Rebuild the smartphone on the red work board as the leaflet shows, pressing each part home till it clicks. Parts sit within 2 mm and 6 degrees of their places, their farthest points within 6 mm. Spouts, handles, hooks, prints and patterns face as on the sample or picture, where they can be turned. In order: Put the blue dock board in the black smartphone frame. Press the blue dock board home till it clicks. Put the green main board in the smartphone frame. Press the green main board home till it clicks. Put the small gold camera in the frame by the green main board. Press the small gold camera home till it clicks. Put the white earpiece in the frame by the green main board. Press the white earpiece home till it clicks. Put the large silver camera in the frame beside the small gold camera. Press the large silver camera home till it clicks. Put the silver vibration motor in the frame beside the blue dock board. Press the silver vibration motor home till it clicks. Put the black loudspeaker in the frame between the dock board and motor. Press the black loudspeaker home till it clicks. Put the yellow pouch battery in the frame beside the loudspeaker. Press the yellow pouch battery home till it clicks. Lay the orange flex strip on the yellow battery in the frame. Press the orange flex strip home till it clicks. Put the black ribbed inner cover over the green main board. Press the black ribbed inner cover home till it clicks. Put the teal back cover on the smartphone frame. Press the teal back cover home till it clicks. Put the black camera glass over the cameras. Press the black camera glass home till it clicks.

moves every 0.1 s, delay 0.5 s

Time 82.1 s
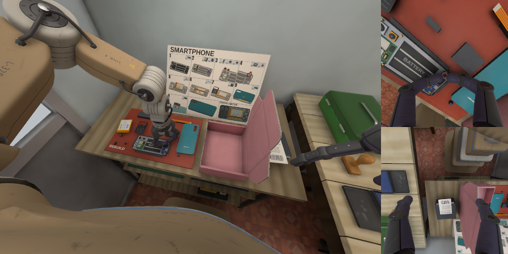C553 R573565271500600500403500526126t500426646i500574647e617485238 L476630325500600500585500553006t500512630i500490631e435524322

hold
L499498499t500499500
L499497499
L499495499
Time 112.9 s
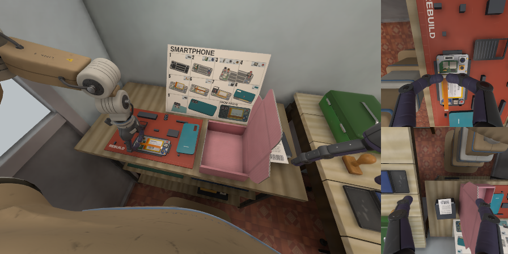C553 R573564271500600500403500526126t500426646i500574647e617485237 L448623320500600500522500597004t500511630i500490631e402527316

L500511499
L500509499
L501505499
L500502499
hold
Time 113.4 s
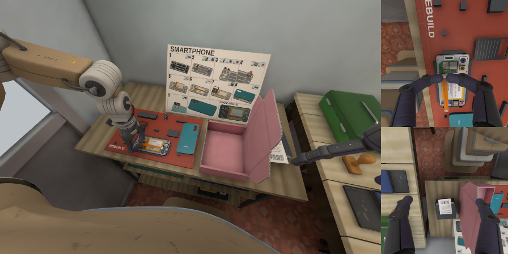C553 R573564271500600500403500526126t500426646i500574647e617485237 L448625321500600500523500597004t500511630i500490631e403528316

hold
hold
Lt500497498i500505497
L500499499t500501500i500501500
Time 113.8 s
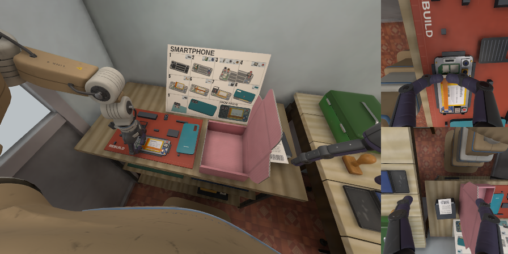C553 R573564271500600500403500526126t500426646i500574647e617485237 L449629320500600500523500597004t500511630i500490631e404531317

Lt500502500i500498500
Lt500504500i500495500
hold
hold
Li500496501
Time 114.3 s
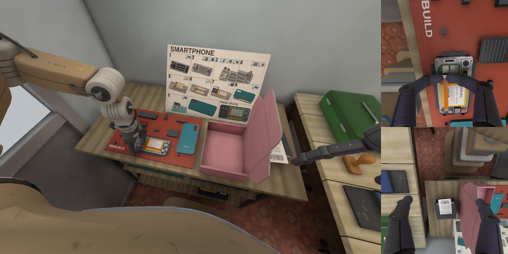C553 R573564271500600500403500526126t500426646i500574647e617485237 L449629321500600500523500597004t500511630i500490631e403531317

Li500495502
L500497498
L500495498i500494502
L500495499i500497501
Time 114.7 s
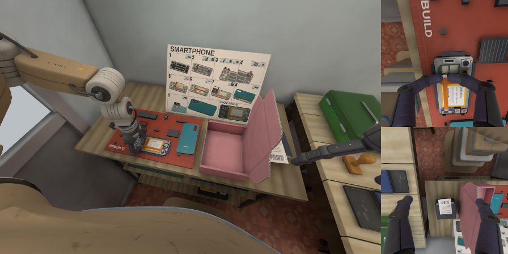C553 R573564271500600500403500526126t500426646i500574647e617485237 L449630321500600500523500597009t500514630i500489630e403531317

Li500500499
hold
Li500502500
Li500501500
L503499498t500495500i500505500
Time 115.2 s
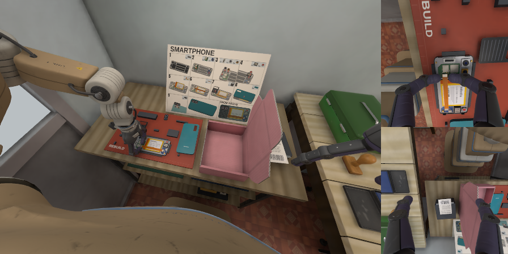C553 R573564271500600500403500526126t500426646i500574647e617485237 L449629320500600500523500597014t500515630i500485631e403531317

L509499497i500505500
L516499495i500505500
L522499494t500496500i500505500
L523499494t500496500i500505500
L520498495i500505500
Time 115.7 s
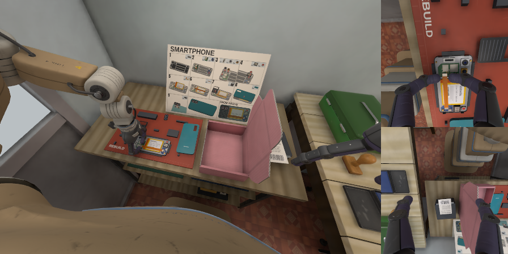C553 R573564271500600500403500526126t500426646i500574647e617485237 L449628321500600500523500597013t500515630i500485631e403531317

L512500496i500501500
L505503498t500498498i500505497
L500505499t500497498i500505497
L499508499t500497498i500506497
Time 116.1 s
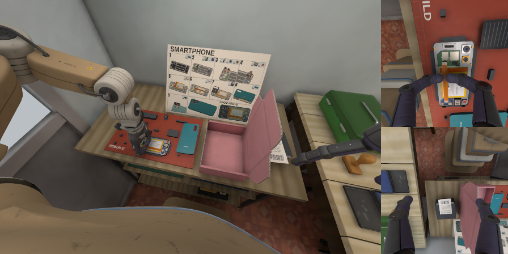C553 R573564271500600500403500526126t500426646i500574647e617485237 L456629319500600500523500597001t500509631i500491631e409531319

L499510499t500494496i500511494
L500512499t500491495i500515492
L500512499t500492497
L499511499i500514495
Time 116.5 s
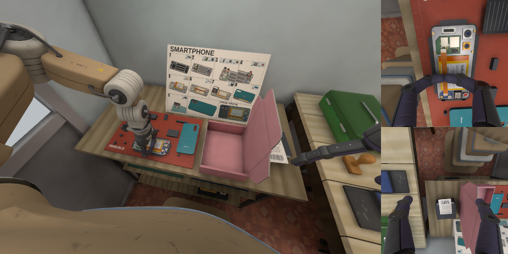C553 R573564271500600500403500526126t500426646i500574647e617485237 L460629318500600500523500597000t500507629i500494630e415532321

hold
hold
L499506499t500496500i500510497e505501501
L499500499t500508505i500496503
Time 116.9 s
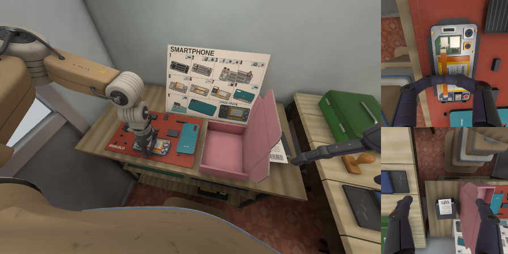C553 R573564272500600500403500526126t500426646i500574647e617485238 L460631319500600501523500597000t500506626i500494626e415533322

L499494499t500520504i500480504
L499488499500499500500t500524504i500474504
L497486502500494500500t500522503i500478502
L495489506500487500500t500511501
L490494515500475500500
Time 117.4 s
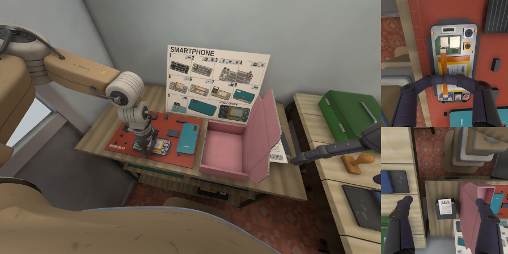C553 R574565272500600500403500526126t500426646i500574647e617486238 L460631318500600500523500597000t500506626i500494627e415533322

L485497523500463500500
L482499527500455500500t500499500
L482499529500453500500t500499499
L481498529500452500500e491501497
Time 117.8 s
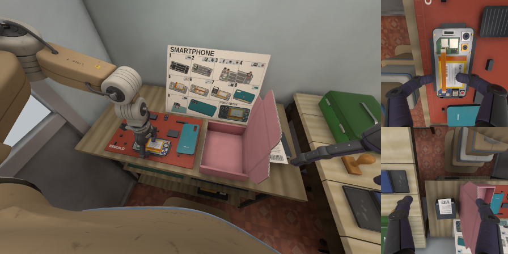C553 R573564271500600500403500526126t500426646i500574647e617485238 L460627319500600500517500599044t500531631i500471631e414530321

L481498529501452500500
L483498528501455500500
L484498525500458500500
L488498518500469500500
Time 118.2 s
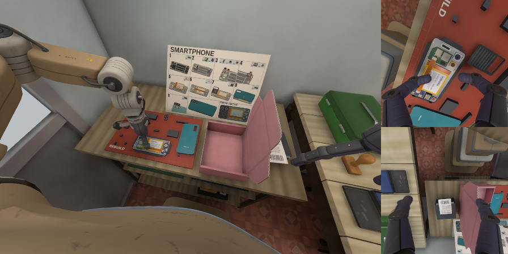C553 R573564272500600500403500526126t500426646i500574647e617485238 L454626329500600500462500592049t500533631i500468631e409531319

L493498510501481500500
L497498504501491501500
hold
hold
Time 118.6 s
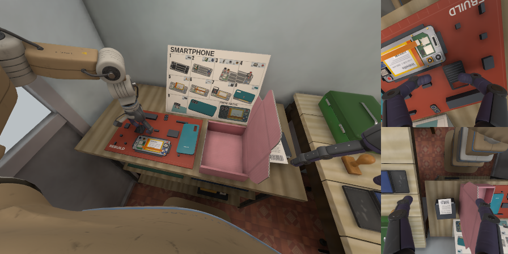C553 R573565271500600500403500526126t500426646i500574647e617485238 L446626342500600499412500547048t500533630i500468631e405532317

hold
L500504499
L500510499500500500500
L500511499
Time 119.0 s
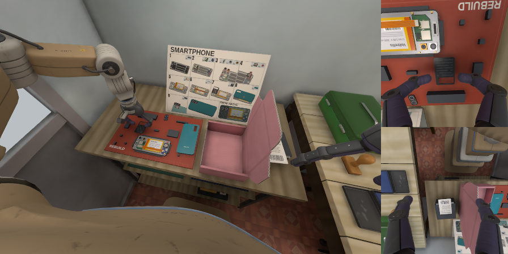C553 R573565271500600500403500526126t500426646i500574647e617485237 L443626346500600500403500523048t500533630i500468631e405533317

L500508500
hold
L500500499
hold
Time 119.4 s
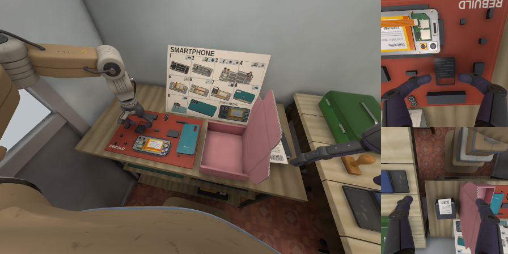C553 R573565271500600500403500526126t500426646i500574647e617485238 L444627346500600500403500523048t500533630i500468631e405534318

hold
Lt500496500i500505500
hold
Li500505500
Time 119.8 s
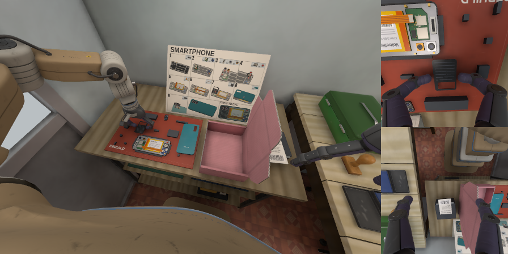C553 R573565271500600500403500526126t500426646i500574647e617485237 L444631346500600500403500523048t500533630i500468631e406536318

Lt500493500i500505500
Lt500494500i500505500
Lt500499499i500501499
Lt500498498i500505498
Li500506497
Lt500497499
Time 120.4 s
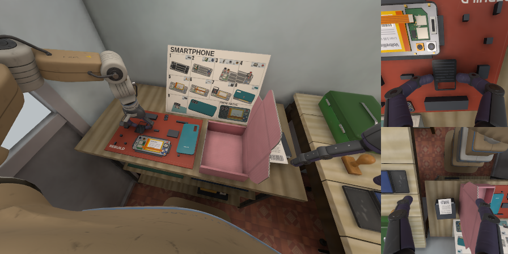C553 R573565271500600500403500526126t500426646i500574647e617485238 L444631346500600500403500523040t500529630i500472631e406536318

L500496498i500505499
L500493497
L501491493
L502490487
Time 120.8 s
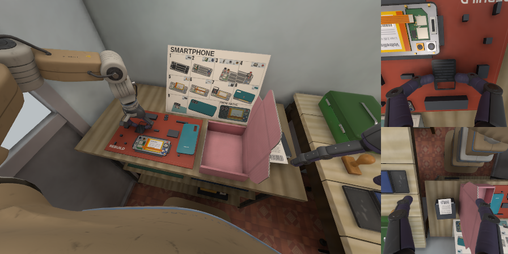C553 R573565271500600500403500526126t500426646i500574647e617485238 L444630347500600500403500523037t500527630i500474630e406536318

L504491477e494493497
L505494469
L505497466
L505498467
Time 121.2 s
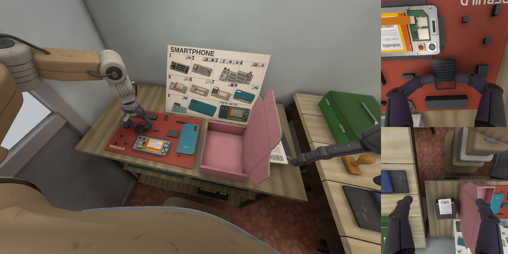C553 R573565271500600500403500526126t500426646i500574647e617485237 L444629346500600500403500523036t500527630i500475630e406535318

L504499474
L503499482
L502499490
hold
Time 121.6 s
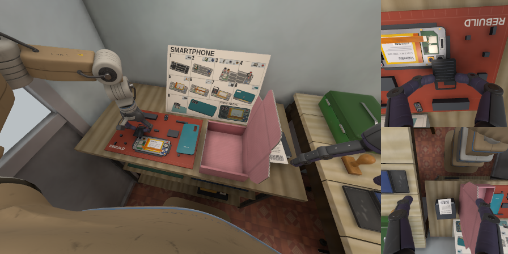C553 R573565271500600500403500526126t500426646i500574647e617485237 L445626338500600500403499523036t500527630i500475630e402533316

hold
L500498499
L500499499
L499503500500502499500
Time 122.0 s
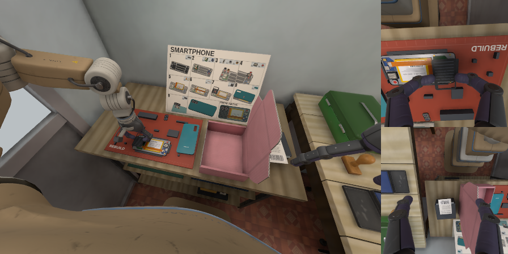C553 R573565272500600500403500526126t500426646i500574647e617485238 L447626327499600500403499523036t500527630i500475630e400534315

L499507500500503499500
L500507500
L500506499
L500503499
hold
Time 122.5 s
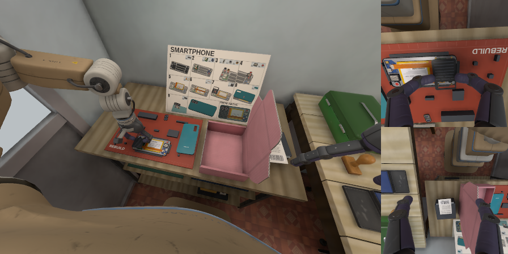C553 R573565272500600500403500526126t500426646i500574647e617485238 L447626326499600500403500523036t500527630i500475630e400534315

hold
Lt500498499i500503499
Lt500501500i500499500
Lt500505501i500495501
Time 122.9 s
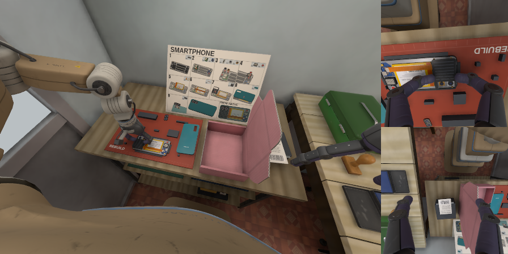C553 R573565272500600500403500526126t500426646i500574647e617485238 L447630326500600500403500526036t500527630i500475630e400536315

Lt500506501i500493501
Li500492501
Li500495500
Li500495501
L501495498i500495501
L501494498i500494502
Li500498501
